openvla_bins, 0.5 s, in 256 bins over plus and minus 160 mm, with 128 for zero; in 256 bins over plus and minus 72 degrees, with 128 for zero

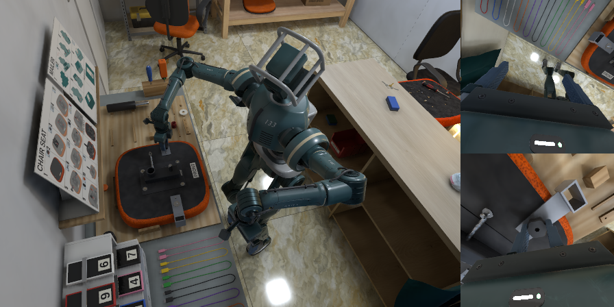R -330 -41 1491, -7 62 78, 19 -76 62, 34. L 35 257 939, -7 62 78, -52 -69 50, 110. Base. Camera 1277, 7 -62 -78

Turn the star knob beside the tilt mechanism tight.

128 128 128 121 189 205 0 128 128 128 128 128 128 255 128 128 128
